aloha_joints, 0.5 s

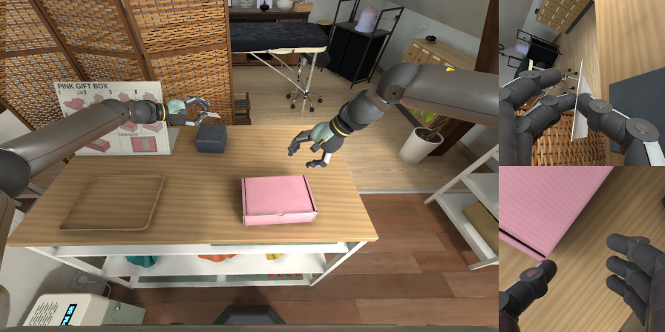R joints 107 52 -109 105 -55 14 97, 577 -173 1032, 18 42 -89, 59 68 43, 48, tips 0 -34 145, 23 32 147, 0 31 147, -23 31 146. L joints 78 43 -87 64 -20 29 94, 799 177 1047, 53 -76 -38, -53 5 -85, 0, tips 0 3 142, 23 -27 147, 0 -10 144, -23 -28 147. Torso joints 767. Base. Head 0 49. Camera 135 0 1490, 66 0 -75, 0 -100 0
[1.353, 0.758, -1.526, 1.123, -0.344, 0.509, 1.632, 0.00, 0.000, 0.003, 0.142, 0.023, -0.027, 0.147, 0.000, -0.010, 0.144, -0.023, -0.028, 0.147, 1.873, 0.901, -1.899, 1.837, -0.964, 0.247, 1.699, 0.38, 0.000, -0.034, 0.145, 0.023, 0.032, 0.147, 0.000, 0.031, 0.147, -0.023, 0.031, 0.146, 0.767, 0.000, 0.000, 0.000, -0.001, 0.848]

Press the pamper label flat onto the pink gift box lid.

[1.321, 0.870, -1.534, 1.484, -0.275, 0.249, 1.716, 0.00, 0.000, -0.010, 0.135, 0.023, -0.028, 0.147, 0.000, 0.004, 0.138, -0.023, -0.028, 0.147, 1.875, 0.901, -1.898, 1.838, -0.966, 0.249, 1.700, 0.38, 0.000, -0.034, 0.145, 0.023, 0.032, 0.147, 0.000, 0.032, 0.147, -0.023, 0.032, 0.147, 0.765, 0.000, 0.000, 0.000, 0.001, 0.848]
